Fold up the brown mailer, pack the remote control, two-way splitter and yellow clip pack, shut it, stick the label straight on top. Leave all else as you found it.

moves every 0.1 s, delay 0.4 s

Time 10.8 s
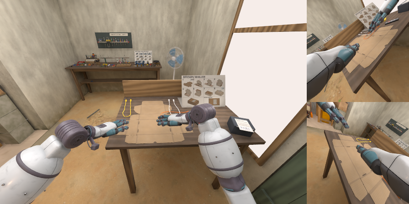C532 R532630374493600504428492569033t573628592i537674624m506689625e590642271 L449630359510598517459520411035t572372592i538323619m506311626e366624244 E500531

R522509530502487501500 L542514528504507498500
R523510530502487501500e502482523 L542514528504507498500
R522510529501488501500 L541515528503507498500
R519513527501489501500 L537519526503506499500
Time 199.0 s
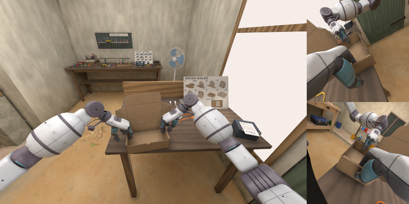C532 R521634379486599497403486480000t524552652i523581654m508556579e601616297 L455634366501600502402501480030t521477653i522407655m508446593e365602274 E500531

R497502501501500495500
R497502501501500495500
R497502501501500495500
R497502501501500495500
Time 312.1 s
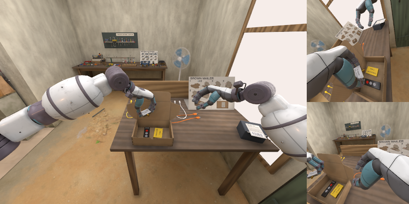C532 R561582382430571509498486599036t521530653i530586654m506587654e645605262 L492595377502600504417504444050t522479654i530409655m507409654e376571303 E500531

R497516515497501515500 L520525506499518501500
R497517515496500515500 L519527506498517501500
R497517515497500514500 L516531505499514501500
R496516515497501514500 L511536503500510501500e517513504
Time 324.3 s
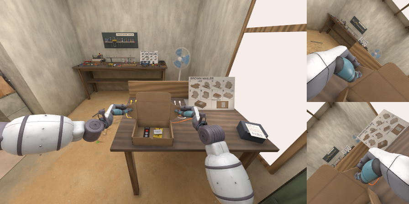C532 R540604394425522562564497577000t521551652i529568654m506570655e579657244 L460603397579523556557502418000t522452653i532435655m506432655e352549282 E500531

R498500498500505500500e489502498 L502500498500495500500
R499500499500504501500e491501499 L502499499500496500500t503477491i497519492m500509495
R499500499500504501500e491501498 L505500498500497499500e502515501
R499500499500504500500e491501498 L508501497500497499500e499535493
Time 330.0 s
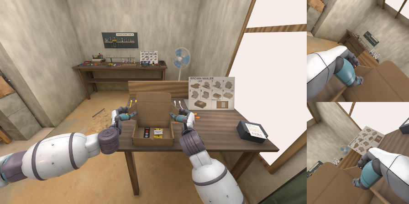C532 R535604388446522581583499555036t521530653i529586654m506586655e589654244 L464604391560521577579502438036t521471653i530414654m506414654e357587275 E500531

R518501485500499499500e523495484 L483501488507502494500
R524501492498502498500e520494491 L479502493505500496500
R526500500496504498500e515493500 L475502499502498498500
R525500507495504498500e512493508 L472501507498496501500
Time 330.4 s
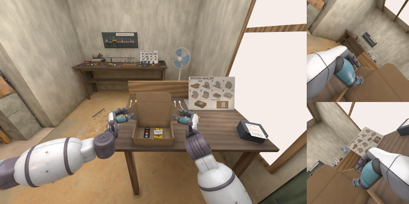C532 R541604382445522581582498557036t521530653i529586654m506586655e596654238 L459604387563512577577502437036t521471653i530414654m506414654e353588268 E500531

R521500513496504497500e510492514 L475500514496496503500
R514499519496502497500 L484499521496497503500
R508499518497501498500 L493499521497499502500
R504500510 L498500512
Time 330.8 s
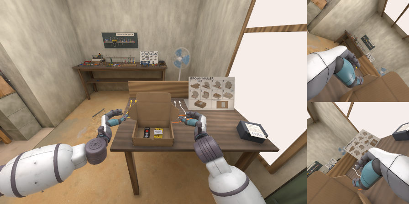C532 R552605382449527582585499553036t521530653i529586654m506586655e603651237 L449604386561508579579502438036t521471653i530414654m506414654e348586262 E500531

hold
L499498498500499501500
hold
hold
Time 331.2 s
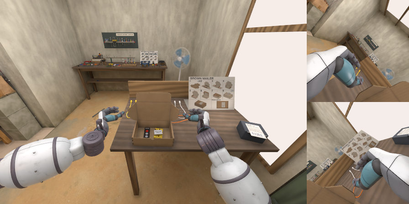C532 R556605388451532581586498552036t521530653i529586654m506586655e605648242 L444604393560513579580501440036t521471653i530414654m506414654e348583263 E500531

R496501513498499499500 L506501509498500501500
R492500523496498498500 L511500516497499502500
R489500518e495494522 L515500512e511501518
R487501506e493500510 L516502503
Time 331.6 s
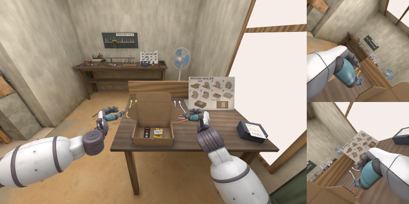C532 R556604388452532582586498552036t521530653i529586654m506586655e605648243 L444604393559514580580502440036t521471653i530414654m506414654e348583264 E500531

R485499494e491504502 L515500493
R484498489e490505498 L514499487
R484499489e490505498 L515499487
R484501493e491504499 L517500490
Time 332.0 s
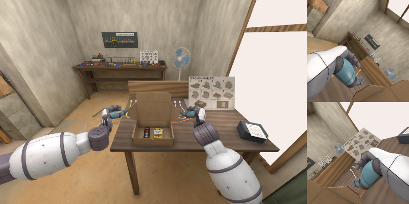C532 R550605394451535579585499553036t521530653i529586654m506586655e603646250 L450604397558517580581502441036t521471653i530414654m506414654e352584269 E500531

R489502498499497500500 L512501496500503500500
R495500501500493500500 L505500501500507500500
R499500502500492500500 L501500502500508500500t501500500
R500500502500492500500 L501500501500508500500
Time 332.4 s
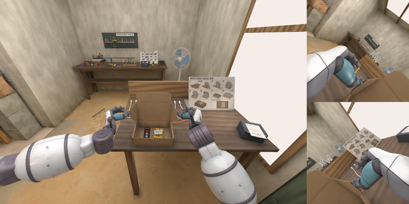C532 R544605390450535579584499554036t521530653i529586654m506586655e599649250 L457604392558517580581502441036t521470653i530414654m506414654e355586272 E500531

R499499502500492500500 L501500502500508500500
R499500502500492500500 L501500503500509500500t501501500
R499500503500491500500 L502500502500509500500
R499500503500491500500t501499501 L502500502500508500500t500502500
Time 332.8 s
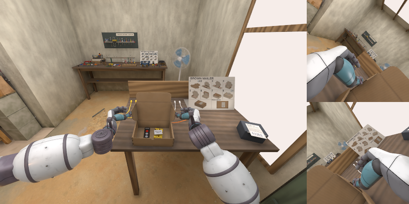C532 R542605391442536573578498563036t521530653i529586654m506586655e605646250 L458604393567517572573502432035t521469653i530414654m506414654e353584270 E500531

R499500502500492500500 L501500502500508501500t500503501
R499500502500492500500t501498501 L501500502500508501500
R499500502500492500500e522484504 L502499503500508500500
R499500502500492500500 L502499503500508500500
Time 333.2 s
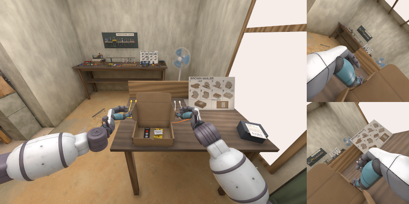C532 R542605392434536566570498571035t521531653i529586654m506586655e613641251 L459604393575517564565502424035t522469653i530414654m506414654e350582268 E500531

R499500503500492500500 L502500503500508500500
R499499503500492500500t500498500 L502500502500508500500
R498500503500492499500 L501500502500508500500
R498500502500492499500t500498500 L501500502500508500500t500503500
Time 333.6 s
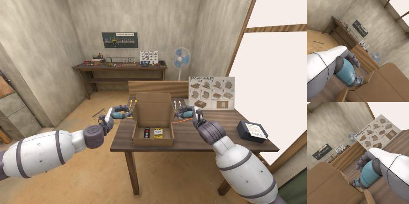C532 R541605392426536557560498580035t522530654i529586654m506586655e621635252 L460604394583517554554503416035t521470653i530414654m506414654e349580267 E500531

R498500502499492500500t500497500 L502500503500508500500
R498500502499491500500 L503500503500508500500e500493504
R498500503500491500500 L503500502500508501500t501502500
R498500503500492500500 L503499502500508501500
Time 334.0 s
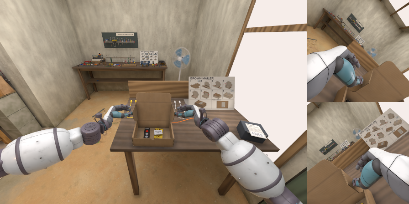C532 R540604393421536549551497586035t522530653i529586654m506586655e629628254 L461604395588517544545503411036t521470653i530414654m506414654e349580266 E500531

R497500502500492500500 L503500502499508500500
R497500502500492500500 L503500502500508500500
R497500502500492500500 L503500503500508500500
R498500502500492500500e515474510 L504500503500508500500
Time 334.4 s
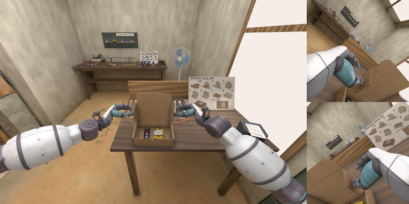C532 R538605394414537537538498592036t521529653i529586654m506586655e636620258 L463604395593518532532503405036t521471653i530414654m506414654e349578268 E500531

R498500503500492500500 L504499503500508500500t501501500
R498500503500492499500 L503500502500508500500e507513502
R497500502500491499500 L503500502500508500500t501500500e508515502
R497500503500492500500t500499500 L503500503500507500500t501500501
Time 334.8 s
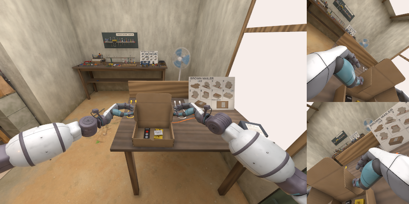C532 R537605394411537527528498596036t521529653i529586654m506586655e642610261 L464604396596518521521503402037t521471653i530414654m506414654e351582268 E500531

R497501503499492500500 L503500503500507501500
R498500502499492500500e503485511 L504500503500508500500
R498500503500492500500 L504500503500508500500
R497500503500492500500t501500500e496498509 L504500502500508500500
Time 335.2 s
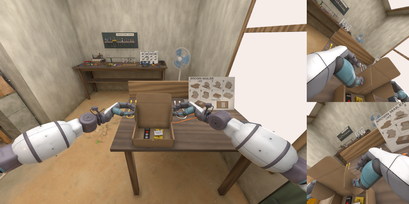C532 R535605395408537515515497599037t521529653i529586654m506586655e646600266 L465604397598519508508503400037t522471653i530414654m506414654e354588270 E500531

R496500503500492500500 L504499503500508500500t500499500
R496500502500493500500 L503500503500507500500
R497500501500495500500 L503500501500504500500
Lt500499499
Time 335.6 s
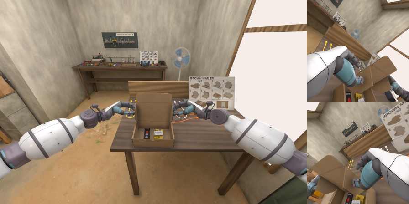C532 R534604396407537503502498600037t521529653i529586654m506586655e645596271 L467604397598519495495503400036t522471654i530414654m506414654e358591273 E500531

hold
Rt501500501
L500500500
R499500500t501501500i501499500m500498500 L501500500t500499500i500501500m500502500
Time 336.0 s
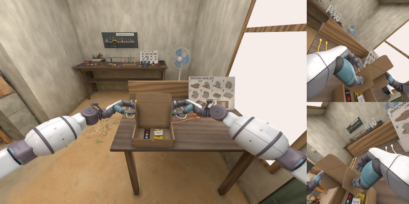C532 R534604396407537497496498600037t521529653i529586654m506586655e643598273 L467604397598519490489502401036t522470654i530414654m506414654e360592275 E500531

R496500500t501504500i501496500m500495500 L504500500t500496500i500504500m500505500
R492500501t501506500m500495500 L508500500
R490500501i500496500m500495500e498497505 L511500500t500496500i500504500m500505500
R490500501t500506500i500496500m500495500 L511501500t500497500i500504500m500505500
R490500501t500506500i500496500m500495500 L511501500501499500500t500497500i500504500m500505500
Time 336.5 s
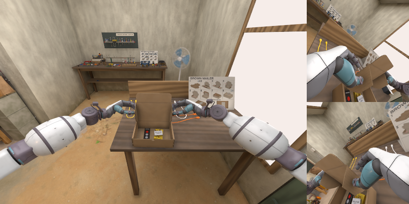C532 R533604396407537497496498600034t521530653i530585654m506584655e643598273 L468604397598519490490503401033t522469653i530415654m506416654e360592276 E500531

R490501501501500500500t500506500i500496500m500495500 L511501499t500497500i500504500m500505500
R490501501t500501500i500496500m500495500 L511501499t500503500i500504500m500505500
R489501501i500496500m500495500 L511501500i500504500m501500500
R489501501i500495500m500498500 L512501499t500501500i500499500m500501500
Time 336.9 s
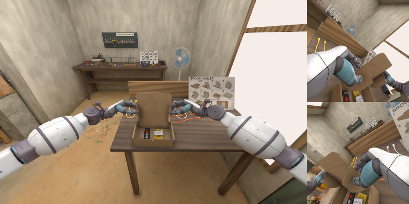C532 R530604396407537497496498600023t521535654i530580654m506578655e642598275 L471604397598519490490503401024t521465653i530420654m506422654e361593277 E500531

R490500501i500495500m500500499 L512500499t501492499i500501499m500501499
R490500500t501503499i499500500m500499499 L511500499m500502499
R490500500t502512497i499496498m500496499 L510500499501499500500t501494499i500503499
R493500500t503520494i500490496m500493498 L507500500i500503499m500502499
